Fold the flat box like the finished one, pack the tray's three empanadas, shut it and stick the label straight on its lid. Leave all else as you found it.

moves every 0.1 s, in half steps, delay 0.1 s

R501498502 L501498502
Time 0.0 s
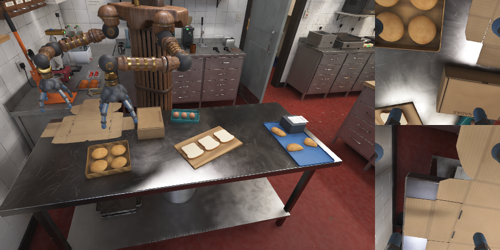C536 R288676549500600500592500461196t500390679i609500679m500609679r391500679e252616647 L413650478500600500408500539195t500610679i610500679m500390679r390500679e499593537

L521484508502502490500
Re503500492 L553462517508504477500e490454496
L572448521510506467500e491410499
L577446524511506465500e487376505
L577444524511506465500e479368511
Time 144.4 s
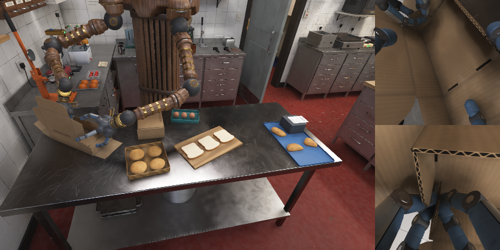C536 R309695502475591467541479411006t500486679i512502678m498512678r487496679e275601611 L368684481415550515530523593177t500602680i590500681m499406682r416500682e513629529

Rr500501499 Lm501503500r462502489
Rt500498499i502499499m500502499r498501499 Lr462502489
Rt500494499i507499500m501508500r492503499 Lr461502489
Rt500494500i509498501m501510501r491504500 Lr460502488
Rt500495501r491505501 Lr459502488
Ri504499501m501504502r496502501
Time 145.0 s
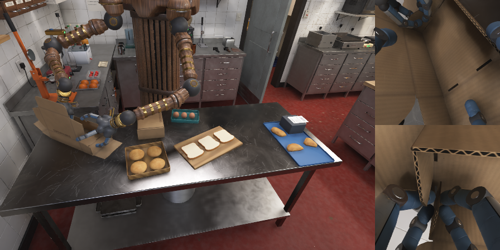C536 R309695501475591467541479411017t500481678i518501677m499518677r481498677e275601610 L368684481414549515530523593175t500602680i590500681m499407681r415500682e513629529

Rr500500501 Lr458501487
Rt500494500i505500500m501505501r497500500
Rt500494500i506500500m500506500r496500500 Lm502501501r457501487
Rt500495500 Lt500498501r457502486
hold
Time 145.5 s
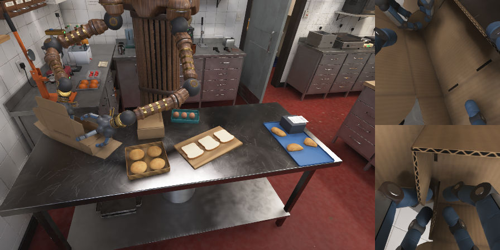C536 R309695501475591467541479411031t500475679i525500678m500525679r475500678e275601610 L368684481414549515530523593175t500602680i590500681m499407681r415500682e513629529

R499498503500502500500t500499500 Lm502501500r456502486
R495496504500504500500 Lt500497500
R493494505500506500500 Lt500498500r456502485
R493494505500506500500
R493496505501506502500 Lm503501500r455502485
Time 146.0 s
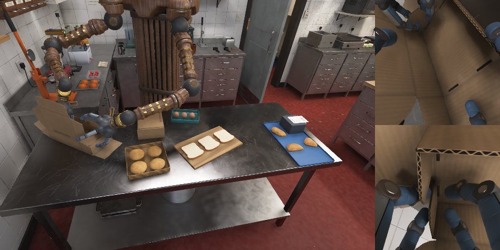C536 R308694502474591468539479410036t500472679i528500678m500528679r473500679e275601611 L368683481414549515530523593174t500601680i590500681m499407682r414500682e513630529

hold
Lt500499501r455502485
hold
Lr455502484
Lr454502484
Lm501501500
Lt500499500
R500500500
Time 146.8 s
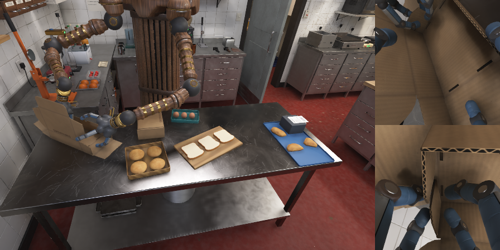C536 R307694503473591469537480409036t500472679i528500678m500528679r473500679e275601611 L368683481414549516530523593175t500601681i590500681m500407681r413500681e513630529

Re498494496 Lr454502484
hold
hold
R501452502503500497500t500499500i501500500m500501500r498500500
R498408501507500495500t500497500i503500500m500503500r496500500e483444492 Lm501502501r453502483
R490400507510500493500t500496500i503500500m500504500e481434495 Lt500500499
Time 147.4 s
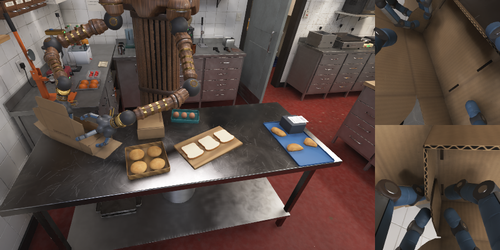C536 R307690503474591469536480409037t500472679i528500678m500528679r473500678e274599611 L368683481414549515530523593175t500601681i590500681m500407681r413500681e513629529

R482414514512500488500m500503500e482444508
R466436528512500482500t500494500i506500500m500506500r494500500
R452456540513498475500t500497500i503500500m500503500r497500500 Lt500499500
R446464547514496472500t500493500i508500500m500507500r492500500 Lt500499501
R444468548512496473500t500498500i503500500m500503500r497500500 Lm501501500
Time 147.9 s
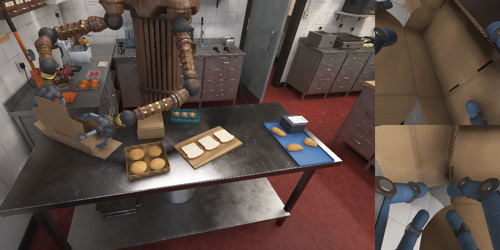C536 R300670509487597479535485407049t500465679i534500678m500534678r466500678e268586619 L368683481414549515530523593175t500602679i590500681m500407682r413500681e513630529

R445472545511496476500t500493500i508500500m500508500r492500500e487486547
R446478542512496477500t500498500i503500500m500503500r497500500
R452486536508498483500t500493500i508500500m500508500r492500500 Lt500498501
R457498527506500489500t500498500i503500500m500503500r497500500
R459504522503500492500t500493500i508500500m500507500r493500500
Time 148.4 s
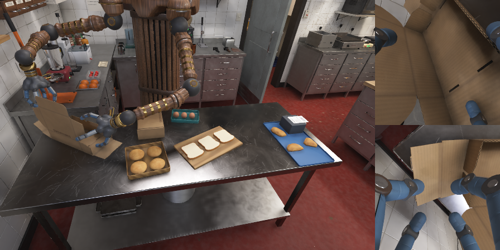C536 R286663521509599489535486407063t500459679i541500678m500541679r459500678e265583632 L368683482414549515530523593175t500602680i590500681m500407682r413500681e513630529

R465508519t500497500i503500500m500503500r498500500
R466512517499500498500t500493500i507500500m500507500r493500500e499504513
R465516515499500498500t500498500i502500500m500503500r497500500e499504513 Lt500499500
R463516516499500498500t500493500i507500500m500507500r492500500e500508511
R463516516499500498500t500498500i503500500m500503500r497500500
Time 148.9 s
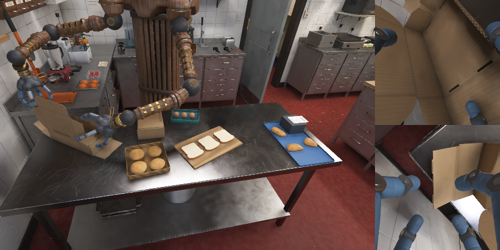C536 R275666527514598490534485407079t500451679i549500679m500549679r451500679e264585638 L368683482414549516530523593175t500602681i590500681m500407682r413500681e513630529

R463516516499500498500t500493500i508500500m500507500r493500500
R463516516497500499500t500498500i503500500m500502500r498500500
R465516515497500499500t500493500i507500500m500507500r493500500
R465516515499500498500t500498500i502500500m500502500r498500500
R463516516499500498500t500493500i507500500m500507500r493500500e501504508 Lm502501500
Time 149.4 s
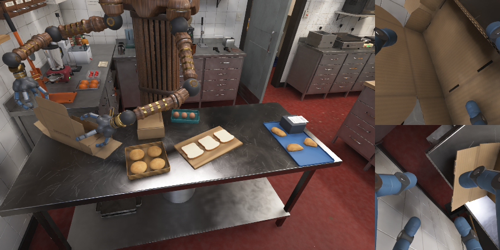C536 R264671531516598488534483408092t500444679i556500679m500555679r445500679e265589642 L368683482414549515530523593175t500602680i590500681m500407681r413500681e513630529

R465514515t500489500i511500500m500511500r489500500
R480508509t500484500i516500500m500516500r484500500 Lr454501483
Rt500483500i518500500m500518500r482500500
Rt500483500i518500500m500518500r482500500 Lt500499500
R503498501500500500500
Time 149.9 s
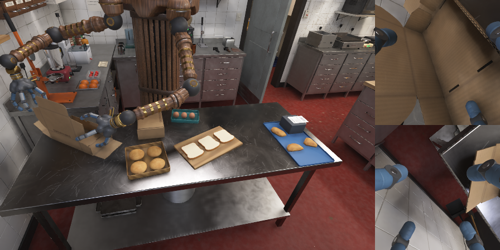C536 R257674534518598488534482408126t500427679i573500679m500572679r428500679e265590644 L368683482414549515530523593175t500602680i590500681m500407681r413500681e513630529

R503498501
Lr454502484
R502504499 Lr455502484
R504536498497500499500
R506572498496500495500
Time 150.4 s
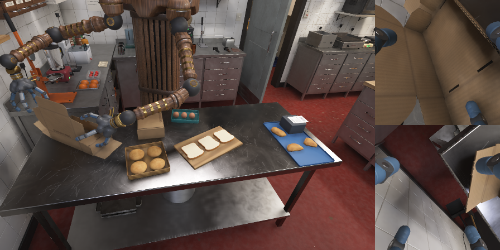C536 R257675534518598488534482408149t500415679i584500679m500584679r416500679e265590644 L368683482414549515530523593175t500602680i590500681m500407681r413500681e513630529

R506588498495500493500e517554488 Lm501501501r455502485
R507582495496500495500e516546487
R513564495497500497500e515538489 Lr456502485
R518542492497500497500t500501500i499500500m500499500r501500500e512530493
R522514491493500494500e508520499
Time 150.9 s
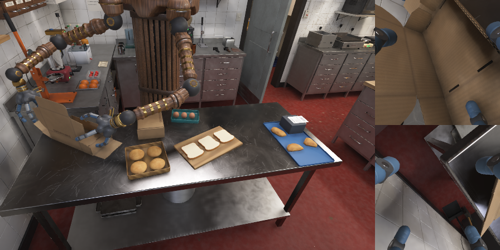C536 R259695533523596484534477409150t500415679i585500679m500584679r416500679e269603642 L368683482414549515530523593176t500602680i590500681m500406682r413500681e513630529

R525496492492500492500t500504500i497500500m500497500r503500500
R526484489492500492500i495500500m501496500r505500500
R528480488493498490500t500511500i484500500m501484500r516500500
R529482487493498488500t500520499i471500498m501471498r530500498 Lm501502500
R529488487493498490500t500524497i467500496m502467496r533500496 Lm501503500r457501486
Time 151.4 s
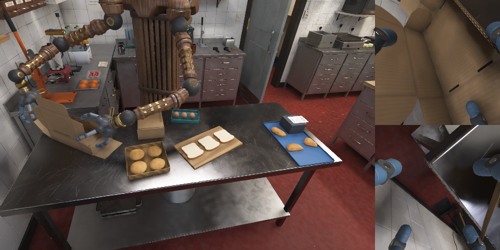C536 R265694530530593478531468410138t500421679i578500679m498578679r422500679e271607644 L368683482414549515530523593176t500602680i590500681m500406682r412500681e513630529

R529492487494498492500t500527495i465500492m501465492r535500492
R529496487494498492500t500499501i507500502m501507502r493500502
R529498487494498492500m501519504r483500504
R529500487494498492500t500495502i514500504m501520505r486500504e507514495 Lt500498501m500501500
R529504487494500492500t500502501m500510502r497500501e507512495
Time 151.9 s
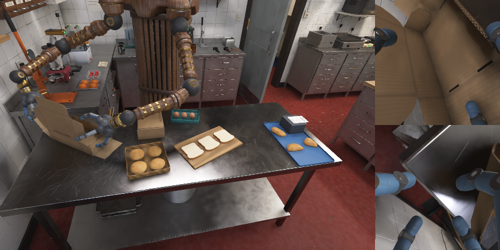C536 R273693526539588473529460413096t500440678i556500678m500555678r445500678e273611644 L368683482414549515530523593174t500602680i590500681m500408681r413500681e513630529

R529504487495500493500t500503500i497500500m500500501r503500500 Lr458501486
R528504488496498495500t500505500i495500500m500495500r505500500 Lm501500500
R528506488498498494500t500508500i493500500m500491499r507500500 Lt500499500
R529506487498500494500t500511500i490500500m500487499
R528504488498500496500t500506500i494500500m500487499r507500500 Lr458502487
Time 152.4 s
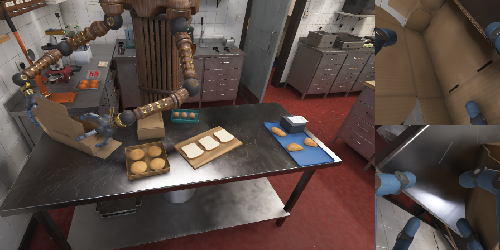C536 R280694523545584470527455415094t500445679i555500679m500559679r445500679e275615643 L368683482414549516530523593174t500601681i590500681m500407681r413500681e513630529

R527502491499500498500t500505500i491500500m500487500r510500500 Lm501501501
R527500491499500498500t500507500m500488500r512500500 Lr459502487
R528496490498500496500t500507500i490500500m500495500r511500500 Lm501501501
R531490487498498494500t500505500i495500500m500494500r505500500e502502490
R537476484496498491500t500505500i495500500r503500500e501502491 Lt500499500
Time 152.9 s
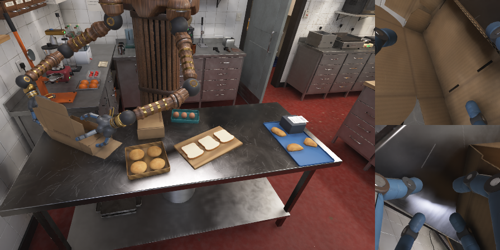C536 R288694520548582469526453416065t500457679i543500679m500542679r459500679e276618642 L368683482414549515530523593176t500602680i590500681m500406682r413500681e513629529

R540462483495498487500t500503499i497500499m501495499r504500499e503506492
R535450485492498486500t500509497i488500496m501488496r513500496e503504497
R527442486492498486500t500513495i482500493m500481492r520500492e499498498 Lm501502500
R529444487495498489500t500499501i502501502m500503501r497500501 Lm500503500
R537456484497498493500i510501505
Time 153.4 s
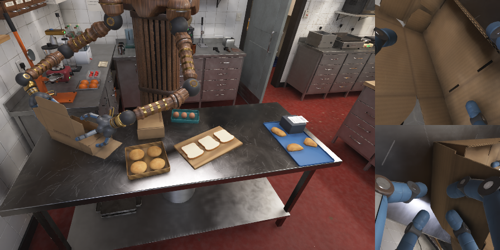C536 R297683515557574465521446419041t500468676i529499675m500529675r472500675e276618642 L368683482414549515530523593176t500602680i590500681m500406682r413500681e513630529

R542480480498500494500i515501506
R542504482i511501504
R533524486i508501502
R525534492i508501502e509514485 Lt500498501
R516540496501500502500e508510488 Lm501500500
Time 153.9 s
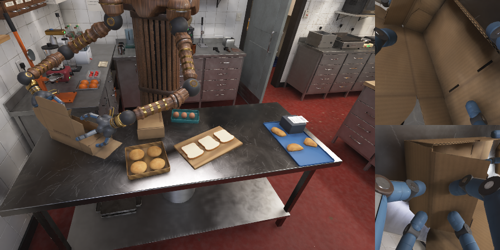C536 R307680511560571464520444420056t500462679i538501679m500537679r463500679e278620639 L368683482414549515530523593174t500602680i590500681m499408681r413500681e513630529

R508538499i505497501
R504524500502500504500 Lr460502487
Ri501495500
R501504502i499494500
Ri498493500 Lt500499500m501501501r460502488
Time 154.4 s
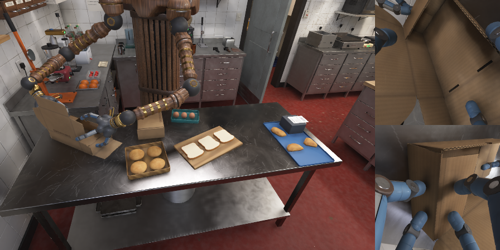C536 R309686510560572465520444419056t500462679i543504680m500538679r462500679e279622637 L368683482414549516530523593175t500601681i590500681m500407681r413500681e513630529

Ri497492500
Ri496492500 Lm501501501
Ri496493499
Ri496494499
hold
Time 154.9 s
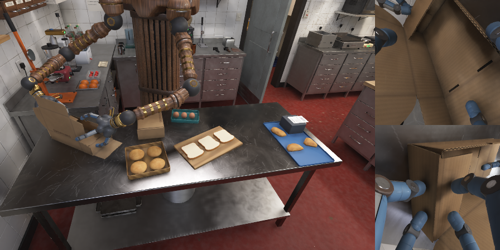C536 R309686510560572465520444419056t500462679i541500680m500538679r462500679e279622637 L368683482414549515530523593176t500602680i590500681m500406682r413500681e513630529

Ri496495499
Ri496495499 Lm500502500
Ri495495499 Lm500503500
hold
Ri495496498
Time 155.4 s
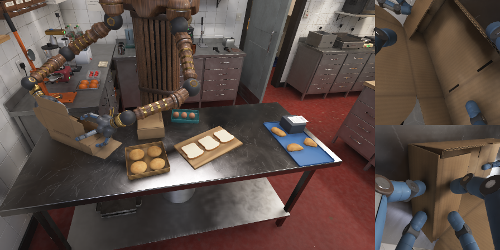C536 R308686510559572465520444419056t500462679i540499680m500538679r462500679e279622638 L368683482414549515530523593175t500602680i590500681m500407682r413500681e513630529

hold
R503504501r501501500
R504512500504502509500i495497498
R508522499509502520500
R511520495512502528500r501501500 Lm501501500
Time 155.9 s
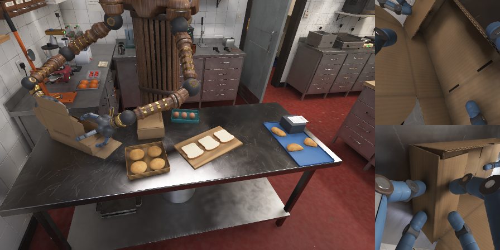C536 R309687510557574465521446418056t500462679i538499679m500538679r462500679e279622637 L368683482414549515530523593174t500601680i590500681m500408681r413500681e513630529

R513520495515502530500 Lr461502488
R511518495516502532500e481452456 Lm501500500
R512514497518502532500r500499500e483450451
R510512498519502529500i497498499e489454439
R509512496519502529500i498498500
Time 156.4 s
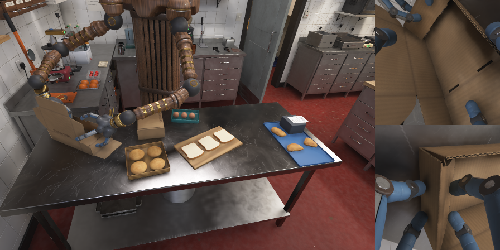C536 R311692509535591476531465412056t500462679i536499678m500538679r463501679e274611628 L368683482414549515530523593174t500601680i590500681m500407681r413500681e513629529

R509512496520502531500
R509514496521502530500 Lm501500501r461501489
R507516495521502528500i499498500
R507516497518500527500
R504510498512500519500i500499500
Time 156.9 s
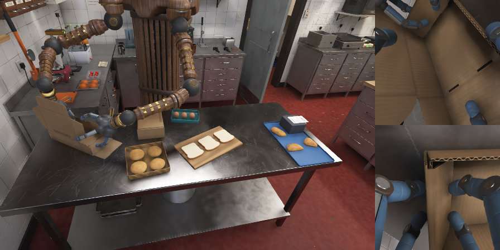C536 R312697509508599494535492407056t500462679i536499678m500538679r463500679e276601609 L368683481414549515530523593176t500601680i590500681m500406682r413500681e513630529

Lm500502500r460501488
hold
Lm499503500
Rt500502500i500500501m500498500r502500500 Lr459501487
R498500501t500505500i501500500m500496500r505500500
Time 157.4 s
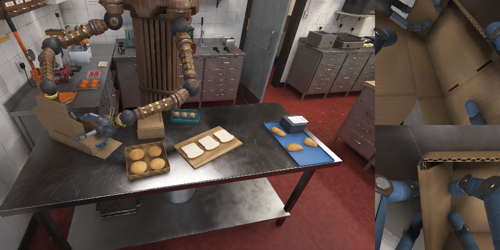C536 R312698509500600500535500406056t500462679i537500679m500538679r463500679e277599603 L368683481414549515530523593175t500601680i590500681m500407682r414500682e513629529

R497500503
R495500504t500505500m500501500r505500500 Lr458501487
R495500504t500505500r505500500
R494500502t500505500m499500499r505500500e500494496
R494500502t500505500r505500500 Lm500501500r458501486
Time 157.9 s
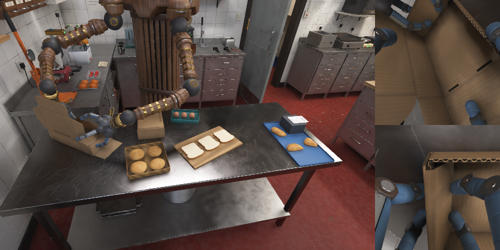C536 R311698509500600500535499406050t500469679i538501679m501538679r469500679e277599604 L368683481414549515530523593174t500601680i590500681m500408681r414500682e513629529

R496500502t500505500i500499500r505500500 Lr457501486
Rt500505500r505500500
R500500500t500505500m499499500r506500500
R500502500t500505500r506500500 Lm500500501
Rt500503500r506500500 Lr457501485
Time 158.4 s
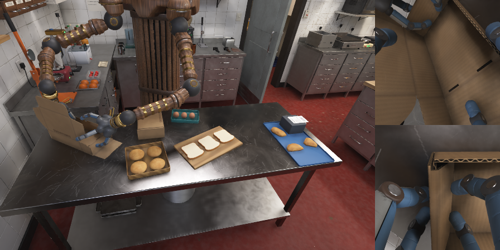C536 R310698510500600500535500406043t500477679i539501679m501539679r476500679e277599604 L368683482414549515530523593174t500601680i590500681m500408681r413500682e513629529

Rt500499500r506500500 Lr456501485
Rt500507496i490499496m499489496r510501494
Rt500515492i479499491m498478491r519501488
Rt500521488i469499485m498468484r528501480 Lm501502500
Rt500522486i467498483m497466482r530502479
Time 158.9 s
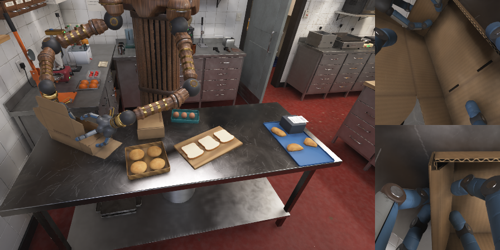C536 R310698510501600500535499406038t500480678i537502678m502537679r481498678e277599605 L368683482414549515530523593176t500601680i590500681m499406682r413500681e513629529

R503498501t500523485i471495484m495469483r529504479 Lm501502500
R506496498t500520486i481494489m495479488r526505481 Lm501502500r456501485
R507494497i489494495m495488494r525503482 L499516503502502504500
Ri490494495
Rt500518488i490493495m494489494 Lr455502484
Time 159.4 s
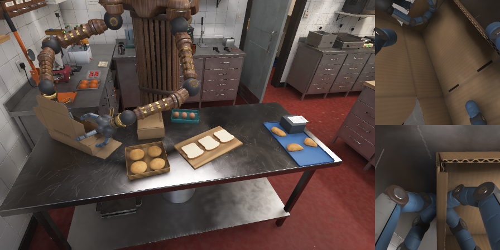C536 R309698510500600500535500406011t500488674i518503670m503518671r490498673e277599605 L368683481414549516530523593174t500601680i590500681m499407681r413500681e513630529

Ri490492494 Lm502501500
hold
Rt500518487m493489494r525502481
Ri490491495
Lm502501501
Rt500519486i491490495m492490494r526502480
hold
Ri492489495m491492495r525502481
R508500499i493488496m491493496r524502482
R508502499 Lm502502500r456502485
Rt499518487i495487497m490494497
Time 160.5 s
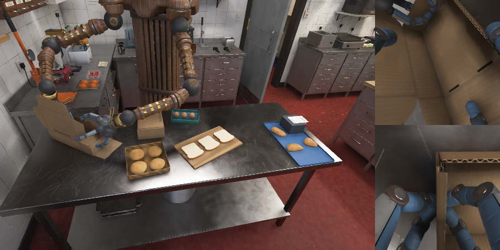C536 R309699510500600500535500406011t500488674i519502671m502518671r490498673e277599605 L368683481414549516530523593175t500601680i590500681m500407682r412500681e513630529

R507500497
hold
Rt499519486i496486497m490495497
Rt499519486m489495497
Rt499515490i499485499m489498499r520502486
R510496498t499511493i505487502m488504502r514502491
R510494498t499508495i505495503m495505503r510501494
R509492496t500503498i500499500m497501501r504500498
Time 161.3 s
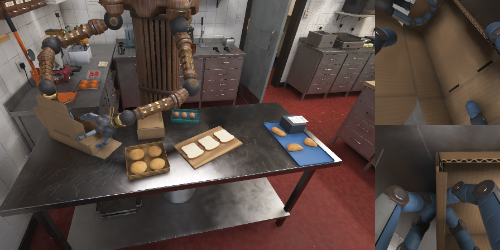C536 R309699510500600500535500406015t500487675i523498673m500521673r489498674e277599605 L368683481414549516530523593174t500601680i590500681m500408681r412500681e513629529

R509492496t500500499i496504498m503496498r500500499 Lm501500500
Rt500499499i496503497m503497497r499500499
Rt500499499i498502498m502499498r499501499 Lm500500501
Rt500499499i501500499m500501499r499501500
Rt500495500i506500501m500506501r494502501
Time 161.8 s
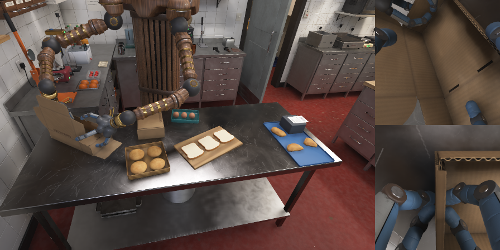C536 R310698510500600500535500406018t500484675i522501672m502521672r487496674e277598605 L368683481414549516530523593176t500601680i590500681m500406681r412500681e513630529

Rt500481502i517500504m499516504r478503503
Rt500477503i518499506m499517506r473504504 Lm501502500
Ri514499505m498513505r477503504 Lm501502500r457502485
Rt500495502i506499503r491501502
Rt500501501i501500502m499501502r500500501 Lm500502500
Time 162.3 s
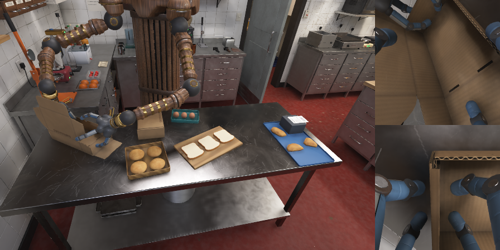C536 R310698509500600500535500406059t500460678i540500677m501538678r460500678e277598604 L368683481414549516530523593175t500601680i590500681m500407682r412500681e513630529

Ri499500501m500499501
Ri497500500
Ri497500500
hold
Lr457502486
hold
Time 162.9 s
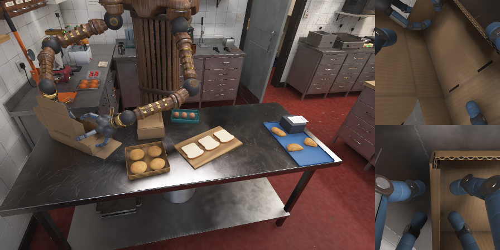C536 R310698510500600500535500406056t500462679i538500679m500538679r462500679e277598604 L368683481414549516530523593174t500601680i590500681m500408682r412500681e513629529

R501482502
R499440503 Lm500501500
R495412504502498504500e484448498 Lm500499500
R486418508505498511500e488442488 Lm500499500r458502486
R482444508509500516500e497452477
